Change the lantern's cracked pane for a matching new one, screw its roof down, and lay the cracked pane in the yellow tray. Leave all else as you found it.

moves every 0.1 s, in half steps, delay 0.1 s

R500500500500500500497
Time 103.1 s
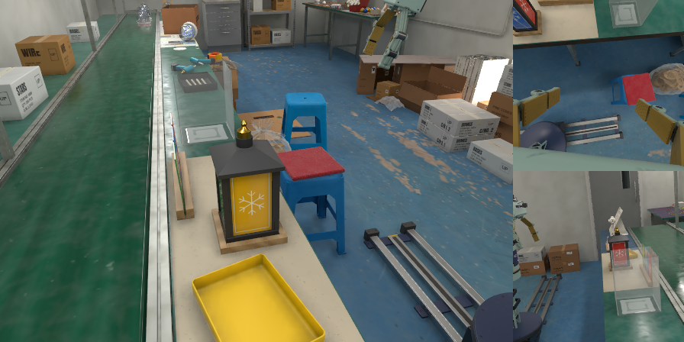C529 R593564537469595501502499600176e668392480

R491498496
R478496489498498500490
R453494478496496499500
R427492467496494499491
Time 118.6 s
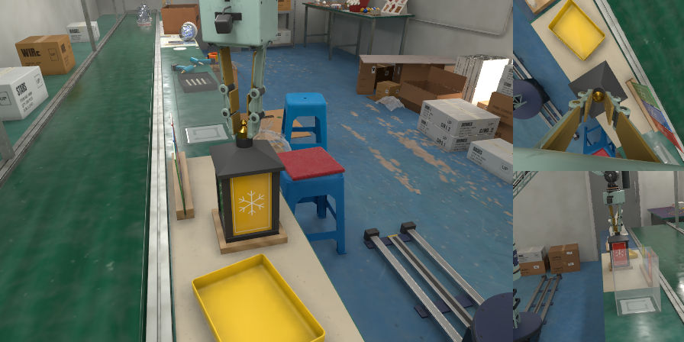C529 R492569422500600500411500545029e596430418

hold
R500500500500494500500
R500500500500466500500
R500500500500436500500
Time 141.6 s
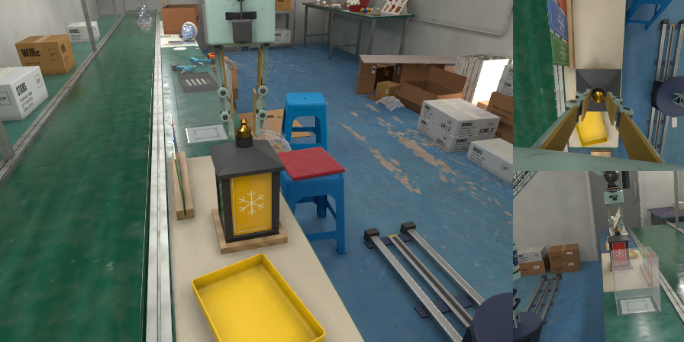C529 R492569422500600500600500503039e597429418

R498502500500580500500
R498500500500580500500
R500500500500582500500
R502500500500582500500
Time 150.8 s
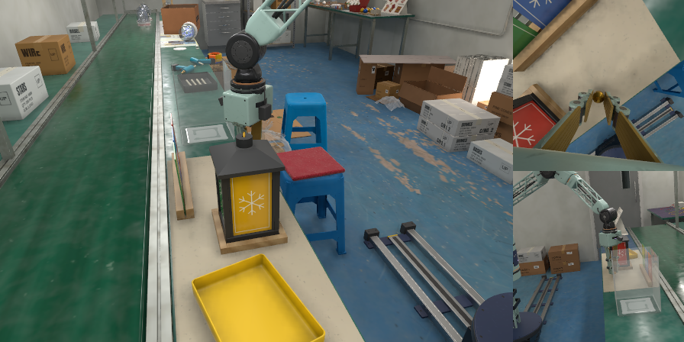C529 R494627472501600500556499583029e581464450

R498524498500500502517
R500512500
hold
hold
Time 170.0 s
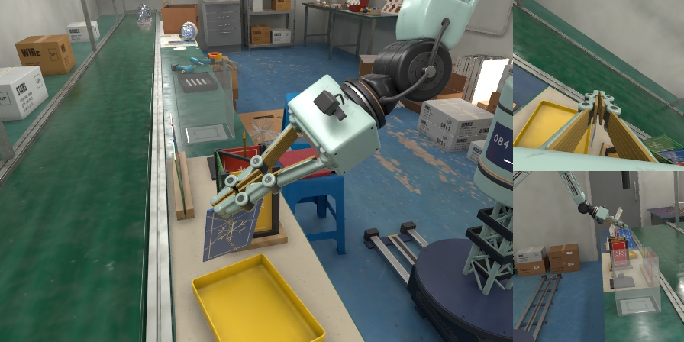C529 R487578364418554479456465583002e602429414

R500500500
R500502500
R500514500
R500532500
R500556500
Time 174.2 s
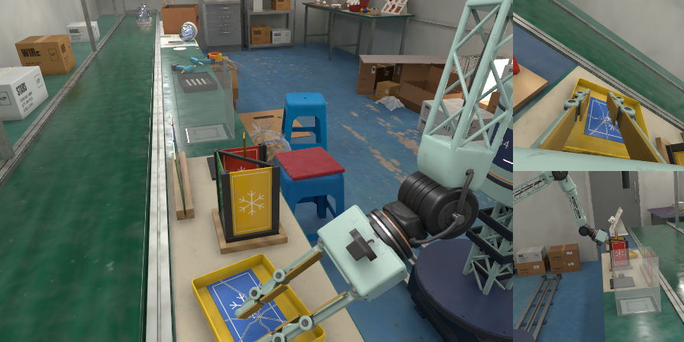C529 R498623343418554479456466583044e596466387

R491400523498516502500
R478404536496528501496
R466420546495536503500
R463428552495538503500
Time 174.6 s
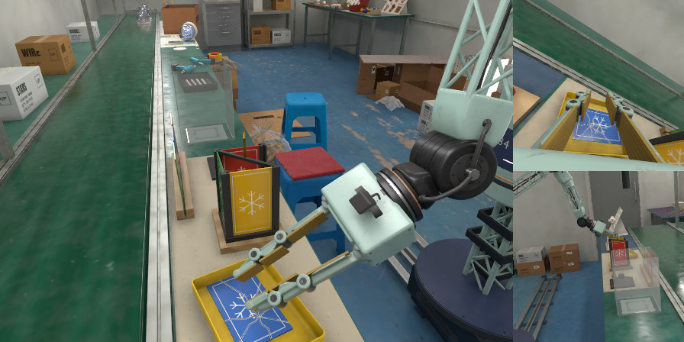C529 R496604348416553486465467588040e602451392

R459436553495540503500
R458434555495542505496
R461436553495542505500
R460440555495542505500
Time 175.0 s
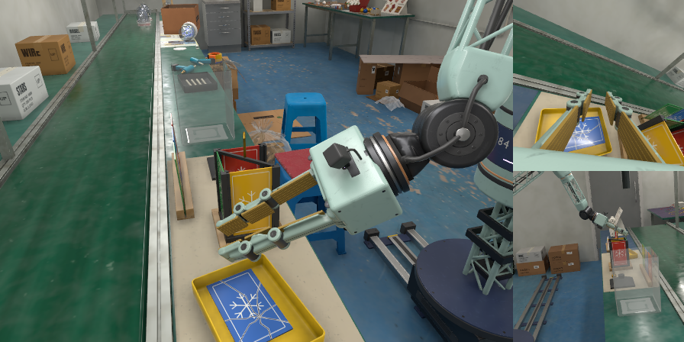C529 R488589359414551506490472595036e605444395

R460440557495542505500
R459444561495542505496
R460448567495542505500
R459452571495540505500
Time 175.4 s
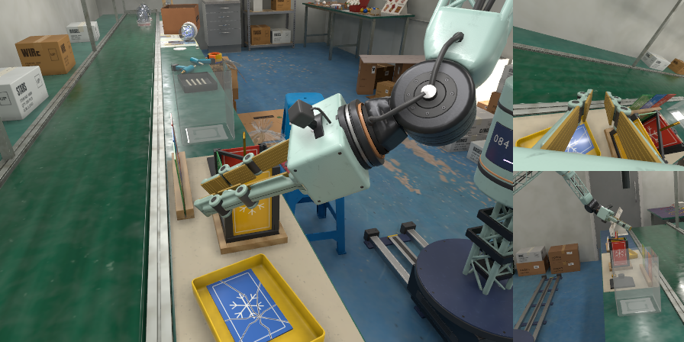C529 R480577371418551527518477596032e605442397

R458460577495540505500
R457464583495540505497
R455472589497540505500
R456476595497540505500
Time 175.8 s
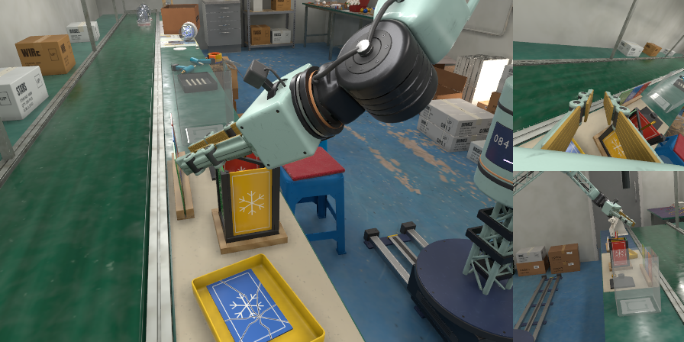C529 R471568387428551547544482588029e600443402

R455484599495538505500
R456488603495538505497
R456492605497536505500
R456498603497536505500
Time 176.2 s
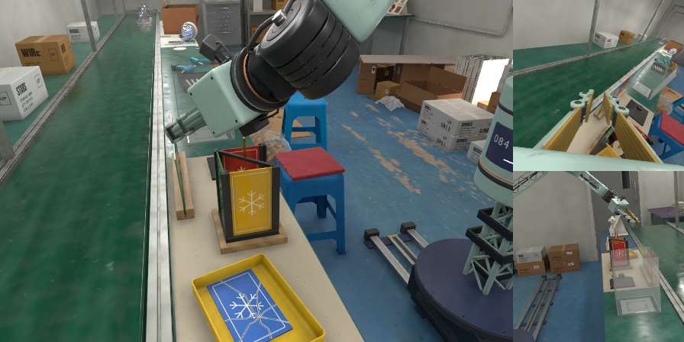C529 R462563407442552563567487573026e590449408

R458498606497534505500
R458498608497534505500
R458498608497534505500
R458500606497534505497
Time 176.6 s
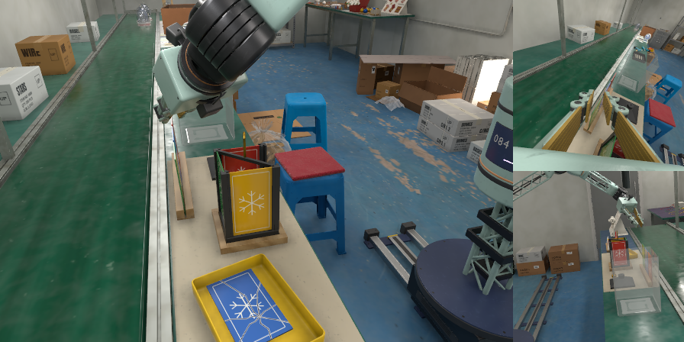C529 R453563430459554573584492553026e579459418

R458508606497532504500
R460518604497528504500
R465536601499522504500
R471550594501516504500
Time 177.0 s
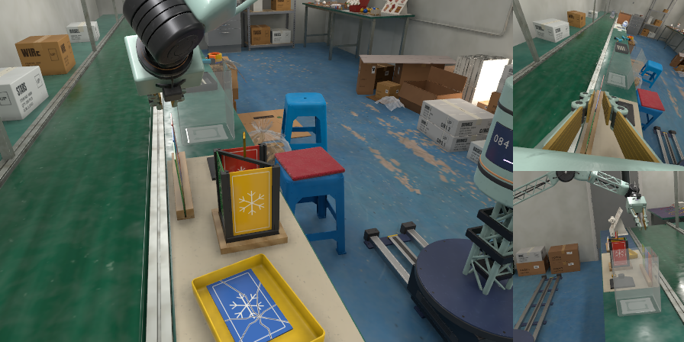C529 R445564452477558578595495532023e566474429

R476564579503508505500
R483564566
R491552545
R494536529502498502500
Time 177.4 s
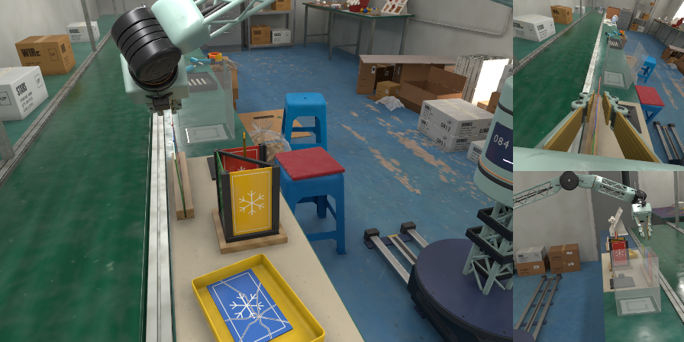C529 R440576469483558580597496523023e559486437

R498520512
hold
hold
hold
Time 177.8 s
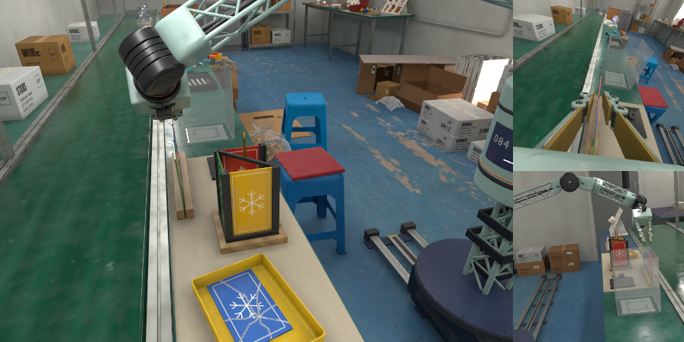C529 R439581473482557580597497524023e558487439

hold
hold
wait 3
R502516500500500500496
R504532501500500500494
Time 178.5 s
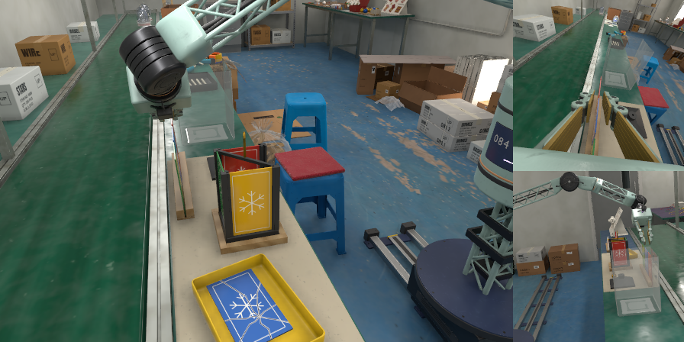C529 R439581473482557580597497524023e558487439

R506548501
R506550501500502500500
R504542501
R500530500
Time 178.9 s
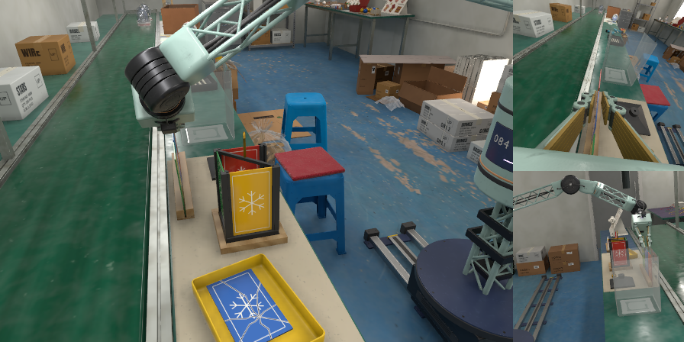C529 R441591473483557580597497523017e557491439

R500514500
hold
hold
R500500500500498500484
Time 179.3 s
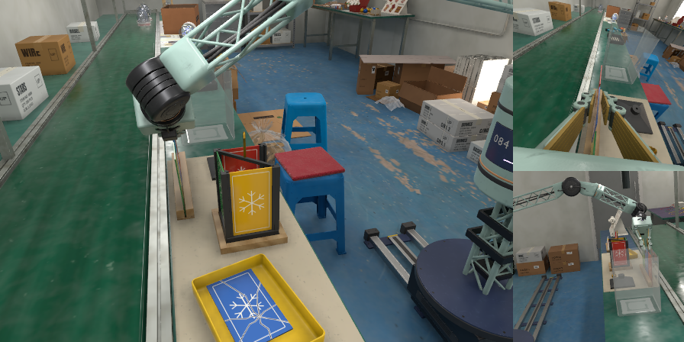C529 R441593473483557581597497523017e556495439

hold
hold
R500498500
hold
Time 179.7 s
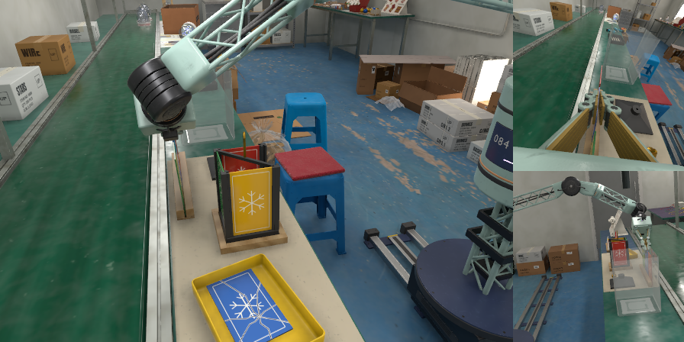C529 R441594473482557580597497524002e556494439

hold
hold
R500486500
R500468500
R498442498
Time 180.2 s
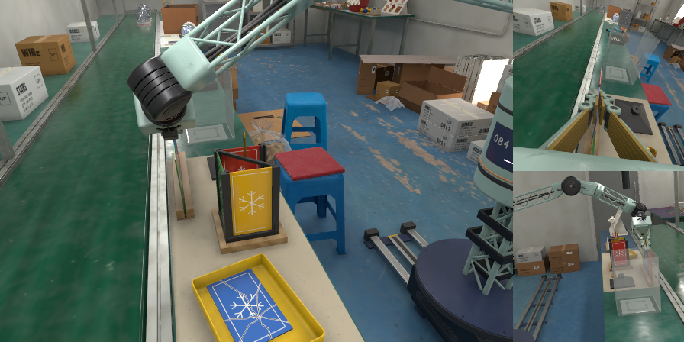C529 R440593473482556581597497524002e556493439

R500426498
R520412494
R541408488
R565416481500502500500
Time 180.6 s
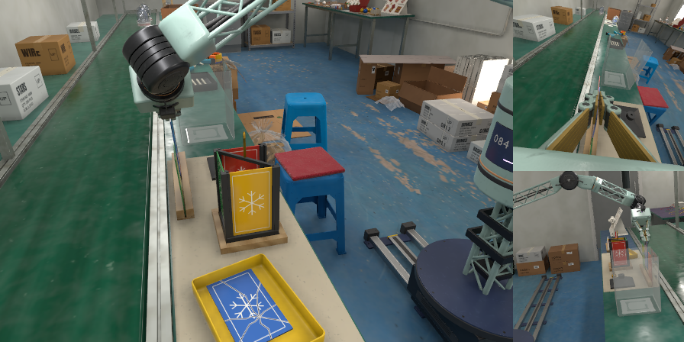C529 R442578473482557580597497524002e559482439

R582430478498504500500
R590436478
R591436476498504498500
R591436476498506498500
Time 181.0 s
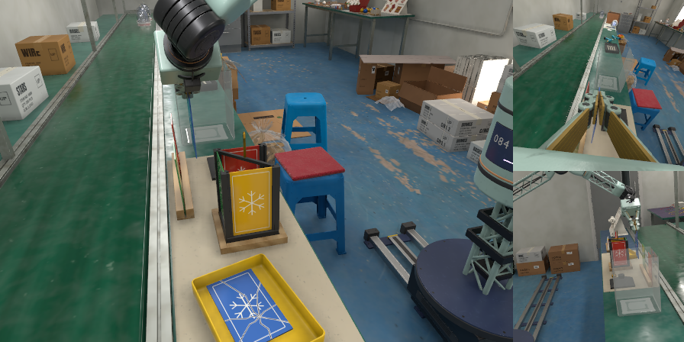C529 R457563469479556580597500526002e571456437

R591438476
R588440471
R585442462500506498500
R584450450
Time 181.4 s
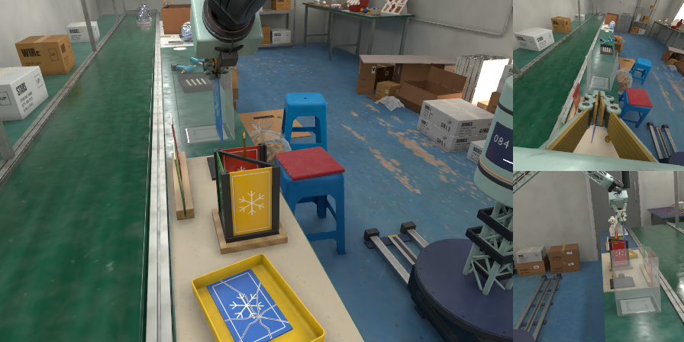C529 R476550463478556580597501526002e585436435

R578460436
R569472422
R561480410
R554488403
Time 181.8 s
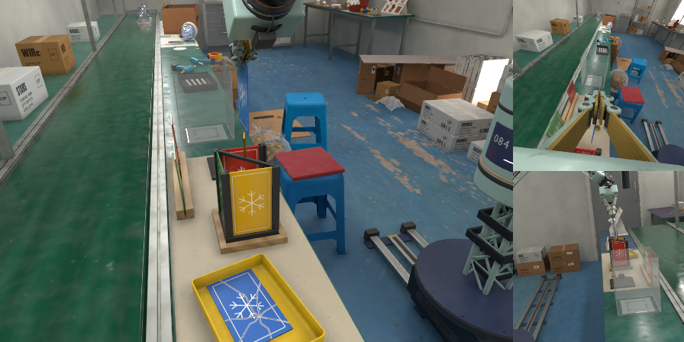C529 R492541451478556580597501525002e596426429

R549496402
R540506414
R530516431
R519524459
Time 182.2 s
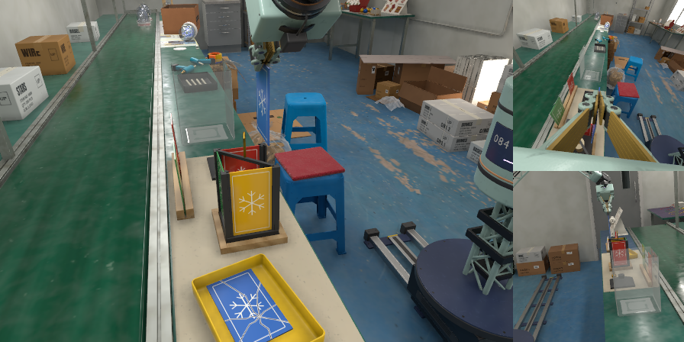C529 R503539431480556580597500524002e602427418

R508530483
R501522496
hold
hold
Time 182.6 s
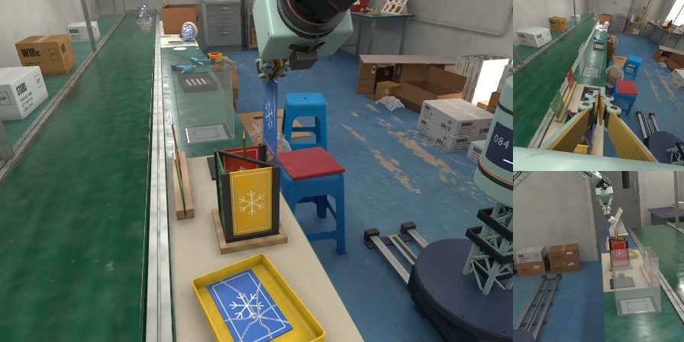C529 R505544426481556581597500524002e601430414

hold
hold
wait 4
R502502500
R502504502
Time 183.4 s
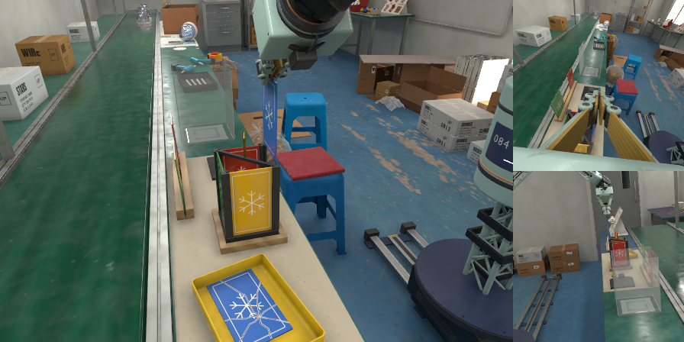C529 R505544426481556580597500524002e602430414

R500506502
R500508500
R500510500
R500512500
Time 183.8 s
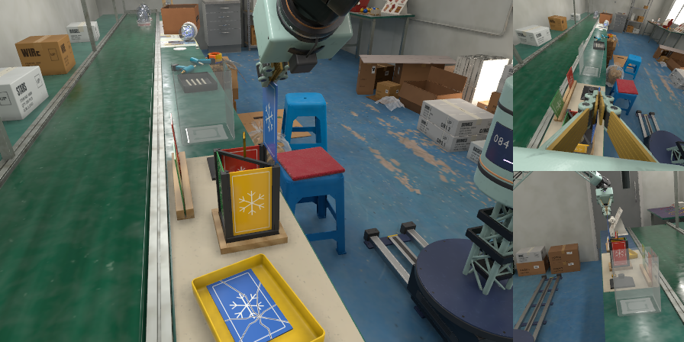C529 R505545426481556580597500523002e601431414

R500512500
R500512500
hold
R500504500
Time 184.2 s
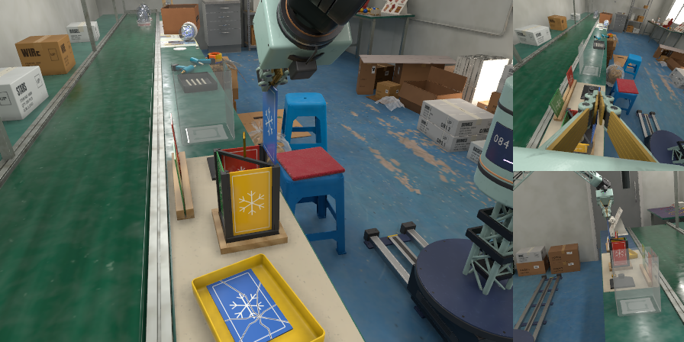C529 R505548426481556580597500523002e601432413

hold
hold
R500514500
R500530500
R498544500
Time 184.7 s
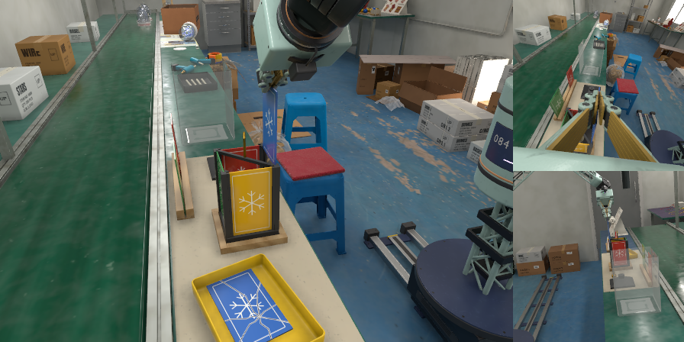C529 R505549426481557580597500523002e600432413

R498552500
R500564500
R500580502
R500586500
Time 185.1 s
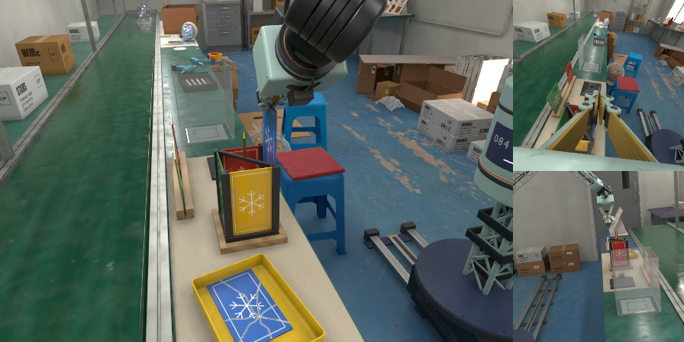C529 R505560426481556580597500523002e597438411

R500586500
R500580500
R500574502
R500554502
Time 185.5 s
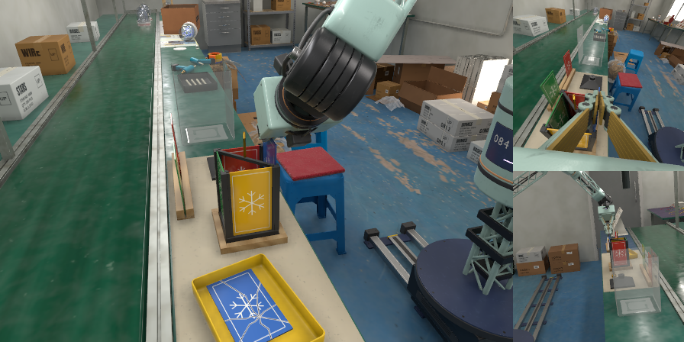C529 R505578426481556581597500523002e591449407

R500536502
R500524500
R500518500
R500510500
